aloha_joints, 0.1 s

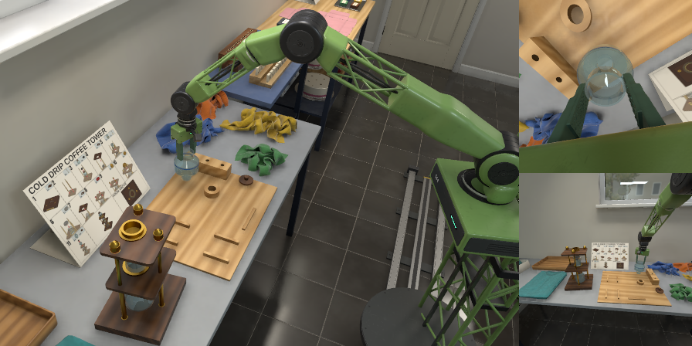R joints 12 65 70 0 45 24, 1041 -211 150, 0 0 -100, 60 80 0, 53. Torso joints 816. Base. Camera 799 1137 1189, -2 -78 -63, -99 -6 10
[0.213, 1.136, 1.221, 0.006, 0.784, 0.425, 0.51, 0.816, 0.000, 0.000, 0.000]

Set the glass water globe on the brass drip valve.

[0.170, 1.094, 1.238, 0.004, 0.814, 0.412, 0.41, 0.816, 0.000, 0.000, 0.000]
